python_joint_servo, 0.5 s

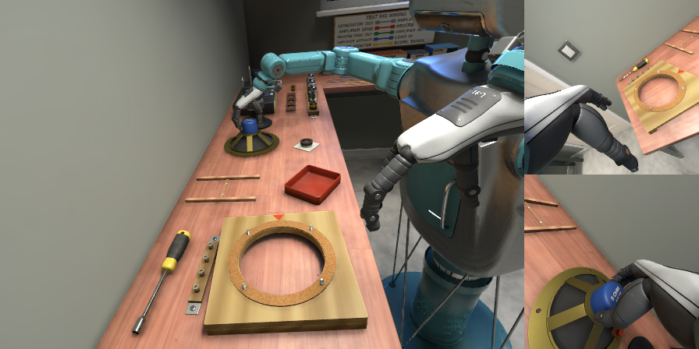R joints 110 80 -90 101 78 -62 24, 561 -446 914, 0 0 -100, 100 0 0, 46, tips 15 16 124, 22 77 125, 4 77 125. L joints 151 76 -86 134 101 -98 58, 390 291 1090, 0 0 -100, -100 0 0, 96, tips 15 12 123, 21 -106 124, 4 -106 125. Torso joints 177. Base. Camera 575 529 1310, -3 -85 -53, -99 10 -10
right.servo_j([1.926, 1.402, -1.567, 1.769, 1.355, -1.074, 0.427])
right.gripper.move(0.046)
right.move_thumb(0.015, 0.016, 0.124)
right.move_index(0.022, 0.077, 0.125)
right.move_middle(0.004, 0.077, 0.125)
left.servo_j([2.644, 1.326, -1.506, 2.331, 1.762, -1.709, 1.021])
left.gripper.move(0.096)
left.move_thumb(0.015, 0.012, 0.123)
left.move_index(0.021, -0.106, 0.124)
left.move_middle(0.004, -0.106, 0.125)
torso.move(0.177)
base.move(0.000, 0.000, 0.000)

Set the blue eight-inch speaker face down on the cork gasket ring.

right.servo_j([2.108, 1.339, -1.565, 1.781, 1.408, -1.252, 0.471])
right.gripper.move(0.031)
right.move_thumb(0.019, 0.057, 0.110)
right.move_index(0.020, 0.049, 0.118)
right.move_middle(0.005, 0.061, 0.121)
left.servo_j([2.646, 1.326, -1.504, 2.330, 1.765, -1.711, 1.020])
